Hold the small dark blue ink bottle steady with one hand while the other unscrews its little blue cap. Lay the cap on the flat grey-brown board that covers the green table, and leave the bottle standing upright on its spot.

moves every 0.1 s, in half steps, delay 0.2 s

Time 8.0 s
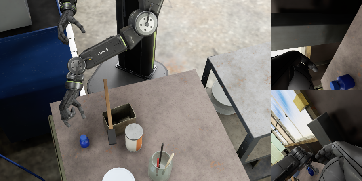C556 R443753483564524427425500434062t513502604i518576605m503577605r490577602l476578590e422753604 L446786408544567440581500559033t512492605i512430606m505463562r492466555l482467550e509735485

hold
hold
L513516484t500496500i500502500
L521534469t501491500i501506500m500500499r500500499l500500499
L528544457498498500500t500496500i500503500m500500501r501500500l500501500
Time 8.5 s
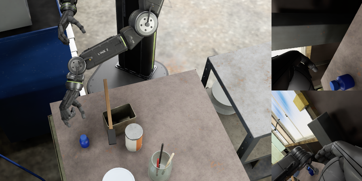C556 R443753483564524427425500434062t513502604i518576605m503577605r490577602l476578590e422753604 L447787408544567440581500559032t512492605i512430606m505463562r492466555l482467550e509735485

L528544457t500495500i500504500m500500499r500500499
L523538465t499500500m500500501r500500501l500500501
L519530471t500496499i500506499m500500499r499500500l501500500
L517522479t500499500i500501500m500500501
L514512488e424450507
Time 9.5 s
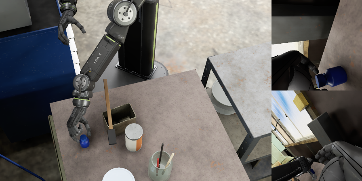C556 R443753483564524427425500434062t513502604i518576605m503577605r490577602l476578590e422753604 L453798397544566440580500560022t513485604i513436606m505464563r491466555l482468550e490723485

Li500506500
L504498502t500496500i500506500
Lt500496500i500506500
Li500506500
Lt500496500i501507500
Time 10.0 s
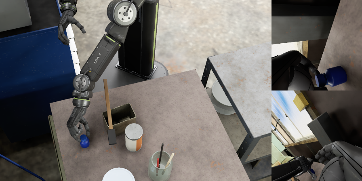C556 R443753483564524427425500434062t513502604i518576605m503577605r490577602l476578590e422753604 L453798397545567440580500560014t513480604i513443606m505464563r491466555l482468550e489723485

Lt500498500i501505499m500500499
Lt501492498i502510497m500500498r500500499l500499499
Lt501486496i502514495m500500497r500500497l500500498
Lt502484495i502514494
Lt501483495i502515494m500500497l501500498
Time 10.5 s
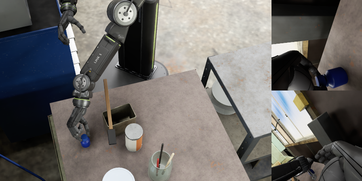C556 R443753483564524427425500434062t513502604i518576605m503577605r490577602l476578590e422753604 L453798397545567440580500560011t513479605i513448606m505463562r491466555l482467549e490723485

Lr500500498l501499498
Li502516495m500500497r500500498
Lr500500498l500500498
hold
Lt502484496m500500497r500500498l500500498
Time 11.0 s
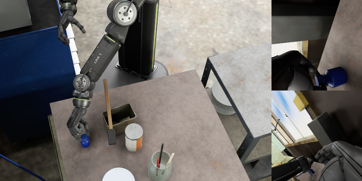C556 R443753483564524427425500434062t513502604i518576605m503577605r490577602l476578590e422753604 L453798397545567440580500560009t513478604i513447605m506463558r491466551l482467546e490723485

hold
R502498502 Le498498502
R502488502e496490500 L504488502m500499498r500499498l500499499e498490502
R502474502e496474500 L504472502e498474502
R504454500e496458498 L504452502e482446505
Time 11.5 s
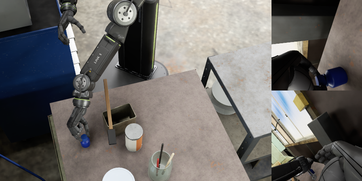C556 R443753483564524427425500434062t513502604i518576605m503577605r490577602l476578590e422753604 L453798397545567440580500560009t513478604i513447606m506463555r492466549l482467544e489723485

R504442500e496450496 L504438504e476432505
R504436500e496446498 L504432504e482430503
R502438502e496444498 L504434504e492438502
R502444502e498444500 L504442504e500444500
R502460500e500448502 L504456504e526470495
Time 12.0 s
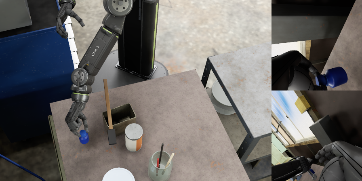C556 R443742483564524427425500434062t513502604i518576605m503577605r490577602l476578590e421745604 L453787397545567440580500560010t513478604i513447606m506462553r492466548l482466543e486712485

R504478500e500468500 Le526488495
Re498486500
hold
hold
hold
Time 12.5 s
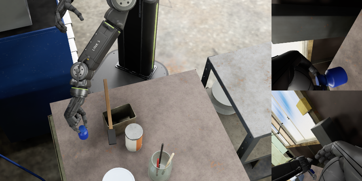C556 R443736483564524427425500434062t513502604i518576605m503577605r490577602l476578590e422736604 L453781398545567440580500560010t513478604i513447606m506462553r492466548l482466543e489706485

hold
R510502498500496500500t500502500i500498500m500499500r500499500l500497501 L498502510502506502500e558542494
R516504493498494498500t500505500r500497500 L508484512500510502500e616578496
R522506489498492498500t501514500i500493500m500496500 L520466513498512500500e632582499
R526506487498492498500t500504500i500498500m500499500 L530452513498512500500e616562504
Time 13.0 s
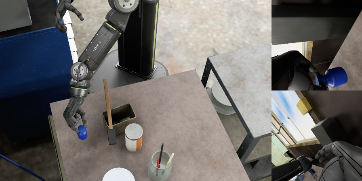C556 R443736483565524428425500433060t513503604i518576605m503576605r490577602l476577591e421736604 L452782398543567440581499558010t513478604i513447606m506462553r492466548l482466543e491707485

R535512481498490496500t500498500m500498500 L535444523498520500500
R543520473496486494500i500502500 L541434537500528500500t500484495r500499499l500499499
R553528464496480494500 L552428548500536500500
R558532458496478494500 L562428552500540498500
R558536454496478494500 L568434556500540498500
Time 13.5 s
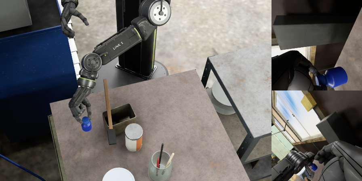C556 R450739479571520432431501428055t513506604i518573605m503574605r490575602l476576591e420737599 L458770403535567434588500547010t513477604i513447606m506462553r492465547l481465543e519722485

R556538454496478494500 L572438559502540498500
R554540452496478492500 L574446563502540500500
R552540452494478492500 L576452565502540500500
R550540452494476494500 L576460569502540500500
R550542452496476494500 L578464571502538498500
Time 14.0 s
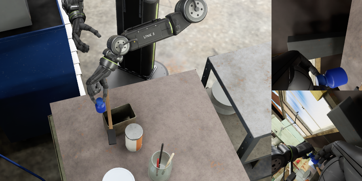C556 R461746470581515443442502418055t513506604i518573605m503573605r490575602l476576591e417738585 L470758413517567428598499522010t512477604i513447606m506462553r492465547l481465542e551719484

R550542452496478494500 L577474575502538498500
R552540452496478494500 L577480577504538498500
R552536456496480494500 L573488579504540500500
R549530460496480494500 L569496580502538500500
R545524466498482496500 L561502576502536500500
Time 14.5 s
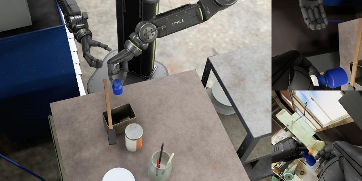C556 R473755459591507458458501409055t513506604i518573605m503573605r490575602l476576591e414736566 L487751430495567426600498491010t512477604i513447606m506462553r492465547l481465542e576703487

R543520471498484498500 L554506572502532500500
R539514477498486498500 L544508560502526500500
R535508483498490498500 L534510551502522500500
R524504489498494498500 L523508535
R514502496 Lt502485495r500499500
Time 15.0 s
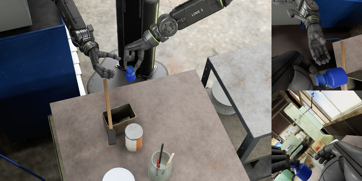C556 R482760453595503469469500405055t513506604i518573605m503573605r490575602l476576591e418732550 L497751443479568430595498469010t512477604i513447606m506462553r492465547l481465542e590687491

R504500500500498500500
R502498502
L500500504
hold
hold
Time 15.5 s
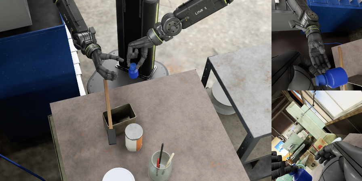C556 R485760451596502472472500404055t513506604i518573605m503573605r490575602l476576591e421730546 L499752447474568432593498463010t513477604i513447606m506462553r492464547l481465542e592684492

hold
hold
L500500504
R498500504 L498500504
hold
hold
R502498502
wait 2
R522500495498502494500i500499500m500499500r500499500l501499501
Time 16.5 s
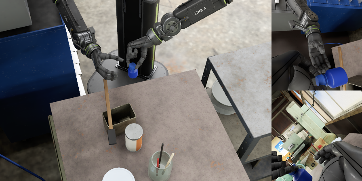C556 R485760451596502472472500404055t513506604i518573605m503573605r490575602l476576591e420730546 L499752448475568432593498463010t513477604i513447606m506462553r492464547l481465542e591684492

R544502488498502488500t500502500i500498500m500498500r500497500l501498501
R561504484498502488500t500507500i500497500
R561502482t500503500m500498500l500498500e559486466
R551500486t500505500i500497500r500498500l500498500e545484470
R536500489t500510499i500493500m500496499r500497500l500497500e531484475
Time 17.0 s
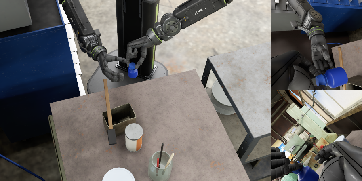C556 R492760449596496471471501404050t513509604i518571605m503572605r490572602l477574592e427730544 L499752448475568432593498463010t513477604i513447606m506462553r492464547l481465542e591684492

R522500495t500501500i500499500m500499500e521490483
R514500498t500498500m500498500e510492488
Ri500502500e506496492
hold
hold
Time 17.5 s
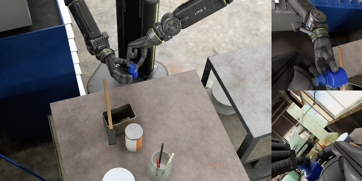C556 R498761447596495471471501404044t513512604i518568605m503569605r490569602l477570592e434728539 L499752448475568432593498463010t513477604i513447606m506462553r492464547l481465542e591684492

Rt500503500i500497500m500497500r500497500l500499500
Rt500505500i500495500m500495500r500495500l500497500
Rt500505500i500495500m500495500r500495500
Rt500504500i500495500m500495500r500495500l500497500
Rt500504500i500495500m500495500r500495500l500497500
Ri500495500m500495500r500495500
Rt500499500i500495500m500495500r500495500l500497500
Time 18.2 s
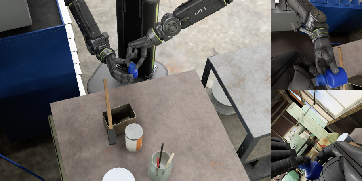C556 R499761447596495471471501404035t513515604i518563605m504563605r490564602l477567592e435727538 L499752448475568432593498463010t513477604i513447606m506462553r492464547l481465542e591684492

Rt500505499i500498499m500499499r500495500l500494500
Rt500515497i500494499m500498499r500497500l500493500
Rt501525493i500491497m500497498r500498499
Rt501525493i500489497m500495498r500496499
Rt501525493i499488497m500493498l500498500
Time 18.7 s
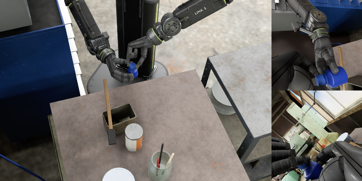C556 R498761447596496471471501404032t513516604i518560605m503560605r489559603l477560592e435727538 L499752448474568432593498463010t513477604i513447606m506462553r492464547l481465542e591684492

Rt501524493i499487497r501496499
Rr501496499
hold
Ri500488497
hold
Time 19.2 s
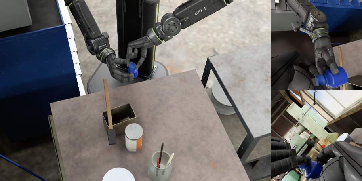C556 R499761447596495471471501404030t513517604i517559605m503559605r490559603l477557592e435727538 L499752448474568432593498463010t513477604i513447606m506462553r492464547l481465542e591684492

Lt501492499i501509498
Lt500501500i500501500
Li500499500
Lt500501500i500499500
Lt500501500i500498500
Lt500502500i500498500
Lt500507500i500491499m500501503r500501503l500501503
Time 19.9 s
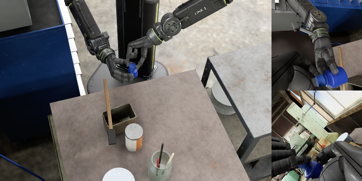C556 R499761447596495471471501404030t513517604i517560605m503560605r490559603l477557592e435727538 L499752448475568432593498463013t512479604i512445606m506462553r492464547l481465542e591684492

Lt500506500i500493499m500502504
Lt500503500m500502506r500502506l501502505
Lm500500505r500500503l500501502
L502498502498504502500t500499500m500499505r500500503l501502503
L504500502494512506500r500500502l501501502
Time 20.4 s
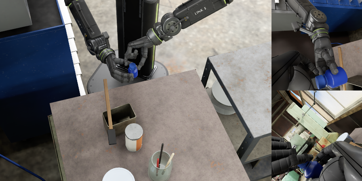C556 R499761447596495471471501404030t513518604i517560605m503560605r490559603l477557592e435727538 L499752448475568432593498463021t512485604i512438605m506464557r492465550l481466546e591684492

L504500502490520512500
L504502502485526516500r500500502l500500501
L506502502483530519500r500500501l500500501
L508502502483534521500
L508502502483534521500r500501501
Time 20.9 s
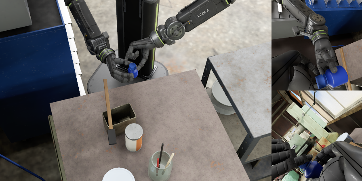C556 R499761447596496471471501404030t513518604i517560605m503560605r490559603l477557592e434727538 L499752448462562431588501453021t512484604i512437605m506463562r492466554l482468549e591682491

Rt500524493m501494499 L506504502481536521500
L506504502481536521500
L506504500481534521500
L506504500481534521500
L504504500481534519500
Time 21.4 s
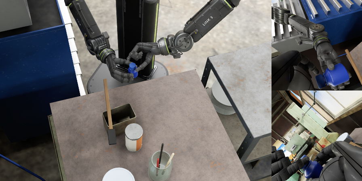C556 R499761447596496471471501404030t513518604i517560605m504560605r490559603l477557592e434727538 L500752448436545437572507431021t512484604i512437605m506463562r492466556l482468550e590682489

L504504500481534519500
L504504500481534521500
L504504498483534521500
L504502498483534519500
L504502498483532517500
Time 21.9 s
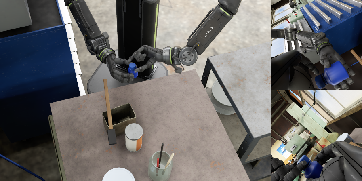C556 R499761447596496471471501404030t513518604i517560605m504560606r490559603l477557592e434727538 L500753448416525452551506414021t512484604i512437605m506463562r492466556l482468550e585688486

L502502500485528516500
L502502500490520514500
hold
L500500502
hold
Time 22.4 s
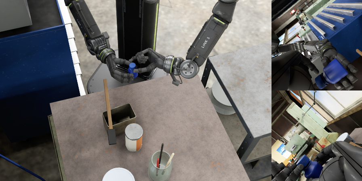C556 R499761447596496471471501404030t513518604i517560605m504560606r490559603l477557592e434728538 L500753447406510468532502405021t512484604i512437605m506463562r492466556l482468550e579694483

hold
Rt502536485i500481494m500490496r500493498 L498500502496500498500t500498500i500502500
Rt505547474i499474490m500486494r501492497 L496500502492500496500t501489498i501511498m500500499r500500499
Rt505547473i499473489m500485494r501491497 L496500502t500498500i500502500m500500501r499500500
Rt506548472i500471488m500484494l500498500 Lt500496500i500504500
Rr500493498 Lt500503501i500502501
hold
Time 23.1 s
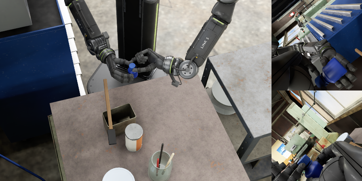C556 R499761447596495471471501404028t513519604i514559605m503559605r490559602l477557592e434728538 L500753447406510469531498405014t513480604i513444604m506463562r492466555l482468550e578694482

Lt500502500i500504500r501500500
Li500505500
Li500505500
Li501505500
hold
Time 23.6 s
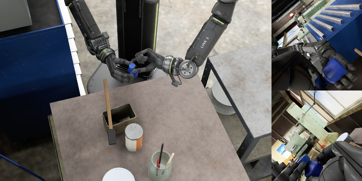C556 R499761447596495471471501404028t514519604i516560605m503559605r489558602l477555592e434727538 L500753447406510469531498405015t513483605i513447605m506463563r492466555l482468550e578694482

Rt503547472r501493498 Lt502478494i504519491m500500498r500500499l500499499
Lt504460483i507534478m500500497r500500497l500500498
Lt507451471i508542464l501500498
Lt506454472i503542464m500500497l501500498
Lt508454472i509543463m500500497r500500498l501499498
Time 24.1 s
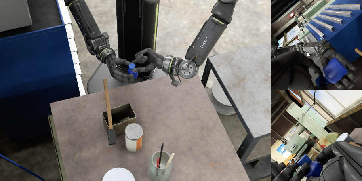C556 R499761447596496471471501404028t512519604i516560605m503560605r489559602l477555592e435727538 L499753448405510469531498405010t514480604i520450605m506463561r492466554l482467549e578694482

Lt508456473r500500498
Li511546463m500500497r500500498l500500498
hold
Lm500500497r500500498l500500498
L498498506498490500500
L498498508498476502500
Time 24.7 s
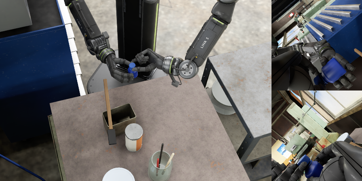C556 R498761447596495471471500404028t512519604i516560605m503560605r489559602l477555592e434728539 L500753447406510469531498405008t512476603i513448605m506463557r492466551l483467546e578694482

L498498510498462502500m500499498r499499498l500499499
L498498512498456502500
L498498510498462500500
L498498506498476500500
hold
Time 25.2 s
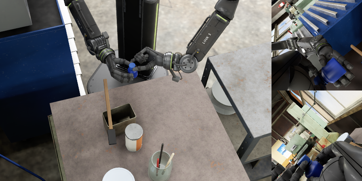C556 R498760447596495471471500404028t512519604i516560605m503560605r489560602l477555592e434728538 L499753448412509453547497412009t512477604i513448605m506462553r492466548l482466544e583693486

hold
L502500504500498500500
R500500500
L502498506500496500500
L500498508500486500500
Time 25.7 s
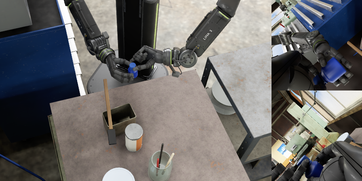C556 R499761447596495472472500404028t512519604i516559605m503560605r489560602l477555592e434727538 L499753447418509444556496417009t512477604i513449604m506462553r491466548l482466543e585692488

L498498508498472500500
L496498508498464500500
L498500510498464500500i512545465r500499499l500499499
L500500508498474500500
hold
